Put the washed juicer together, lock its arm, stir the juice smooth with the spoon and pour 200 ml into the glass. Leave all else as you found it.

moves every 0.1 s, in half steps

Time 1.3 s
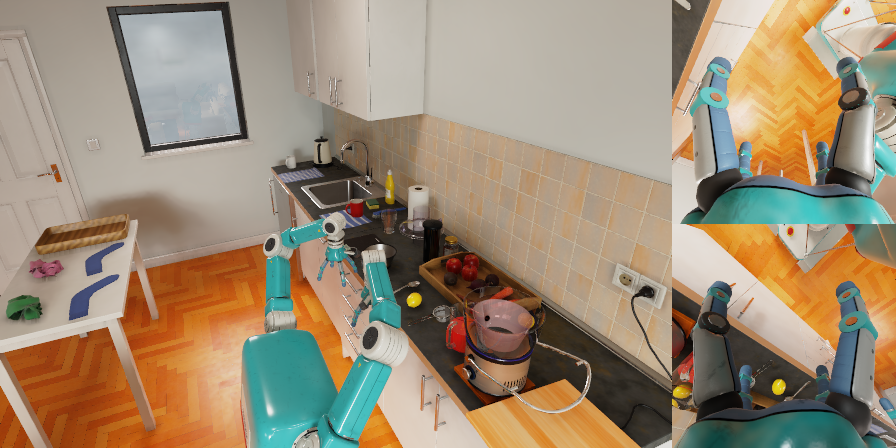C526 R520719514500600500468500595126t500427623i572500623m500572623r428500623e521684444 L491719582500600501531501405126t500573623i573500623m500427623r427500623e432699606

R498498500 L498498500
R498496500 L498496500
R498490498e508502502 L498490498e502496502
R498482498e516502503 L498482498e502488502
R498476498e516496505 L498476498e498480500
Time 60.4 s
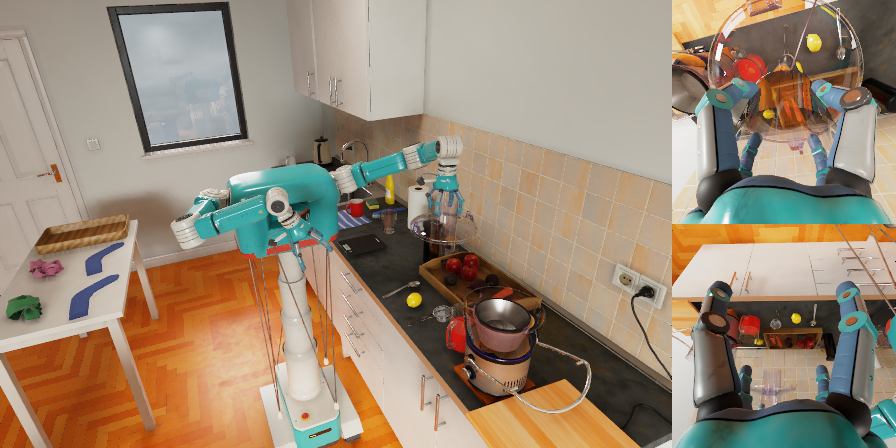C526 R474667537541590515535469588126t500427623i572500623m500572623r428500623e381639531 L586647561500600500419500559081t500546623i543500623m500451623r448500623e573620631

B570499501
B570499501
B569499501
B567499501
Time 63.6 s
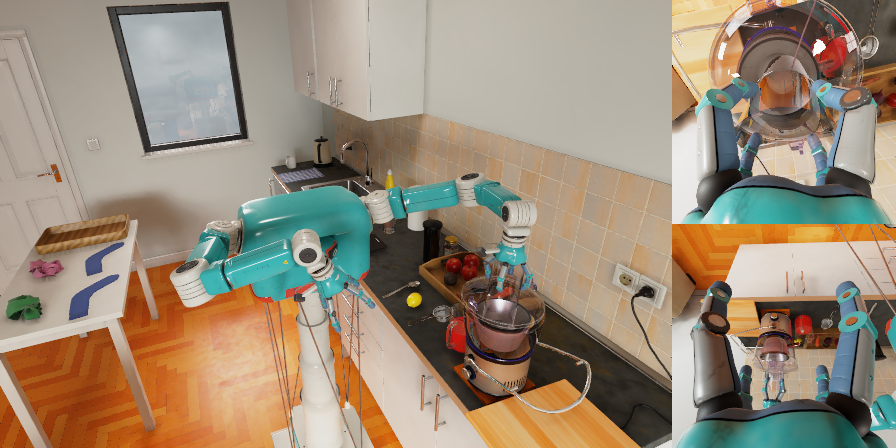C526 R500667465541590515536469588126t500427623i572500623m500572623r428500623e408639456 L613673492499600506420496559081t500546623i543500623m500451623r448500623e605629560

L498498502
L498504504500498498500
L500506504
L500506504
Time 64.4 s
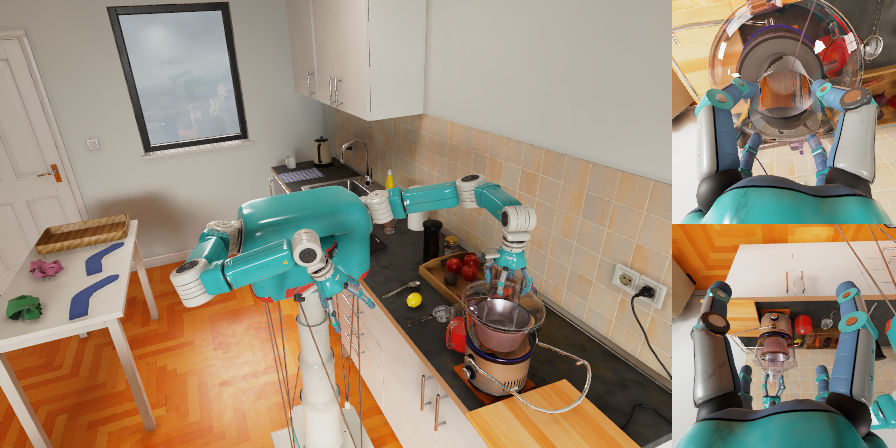C526 R500667465541590515536469588126t500427623i572500623m500572623r428500623e408639456 L613676491500600506419497559081t500546623i543500623m500451623r448500623e605631560

L504500492
L505502488
L499502486
L493504486498500500500
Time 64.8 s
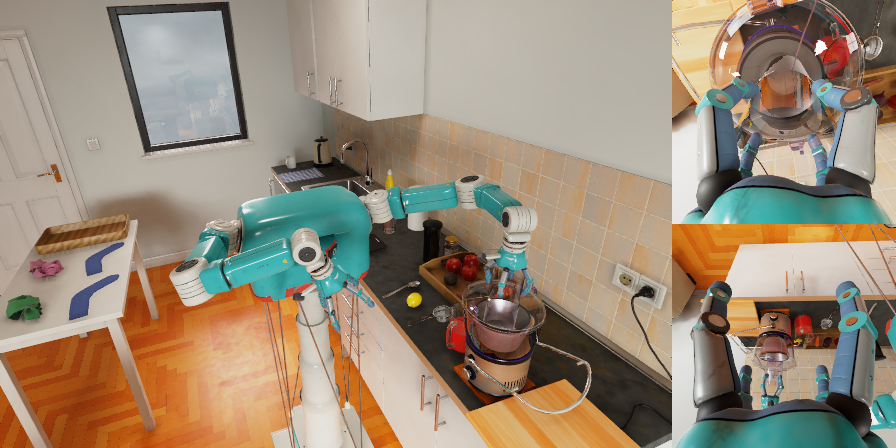C526 R500667466541590515536469588126t500427623i572500623m500572623r428500623e408639456 L613676490500600506419496558081t500546623i542500623m500452623r448500623e605631557

L496510492492500498500
L500514498488502499500
L502518498488502499500
L502520498490500501500
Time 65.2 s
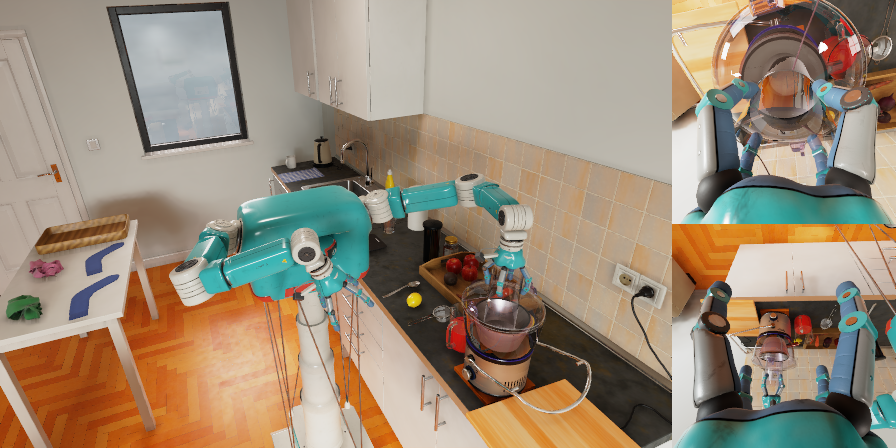C526 R499667466541590515536469588126t500427623i572500623m500572623r428500623e408639456 L612677491501600500419501559081t500546623i542500623m500451623r448500623e606631561

L502518502496500500500
L502516504500502502500
L502514504
hold
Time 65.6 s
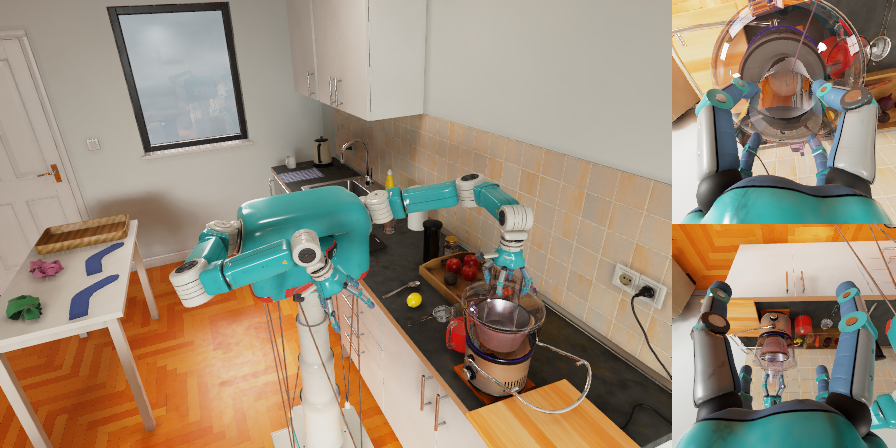C526 R500667465541590515536469588126t500427623i572500623m500572623r428500623e408639456 L612677491501600501419500559081t500546623i543500623m500451623r448500623e606631562

hold
L502510504498500500500
L504504504
L504502504502502502500
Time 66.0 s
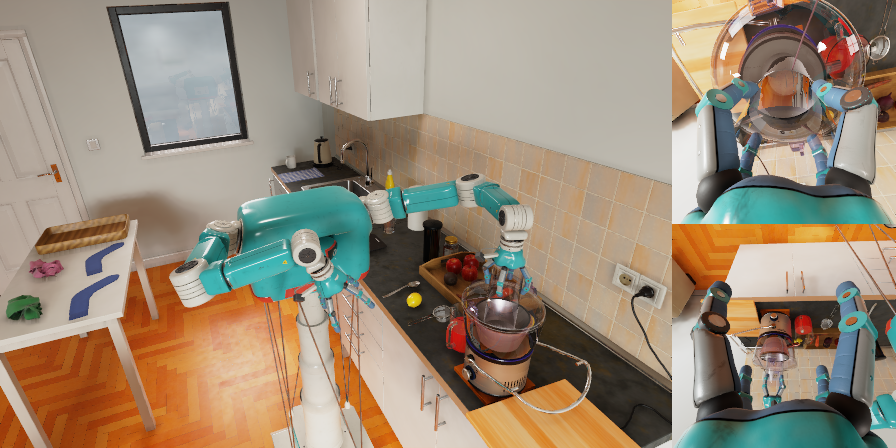C526 R500667465541590515536469588126t500427623i572500623m500572623r428500623e408639456 L613677491501600502419499559081t500546623i543500623m500451623r448500623e606631562

L504498504504502504500
L504498504
L502498504500500502500
hold
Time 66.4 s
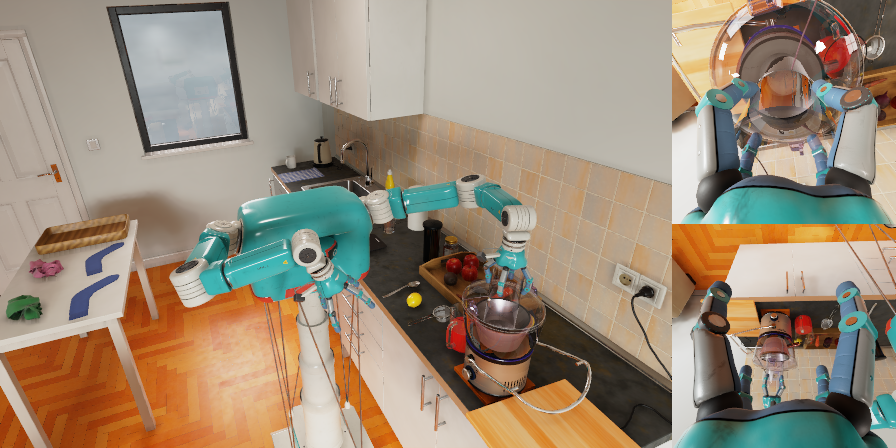C526 R500667465541590515536469588126t500427623i572500623m500572623r428500623e408639456 L613677491499600504419497559081t500546623i543500623m500451623r448500623e606631560

hold
hold
L502498498502500500500
L502498494
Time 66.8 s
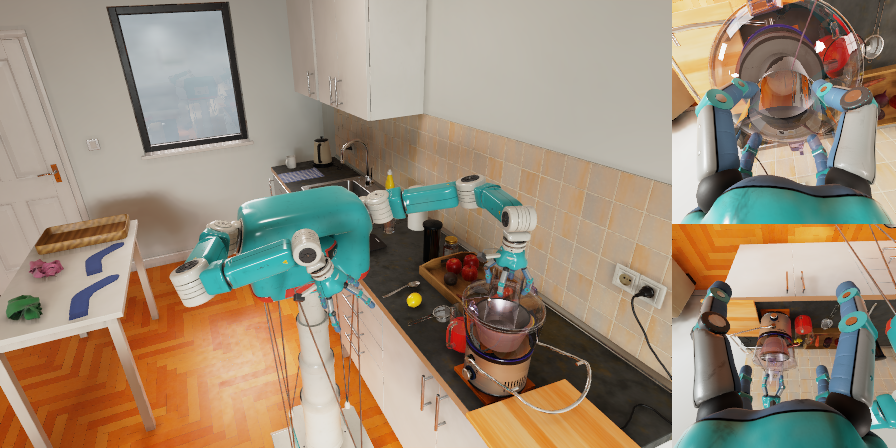C526 R500667465541590515536469588126t500427623i572500623m500572623r428500623e408639456 L613677491500600506419496559081t500546623i543500623m500451623r448500623e605631559

L503498490
L505498488
L499498486
L493500484
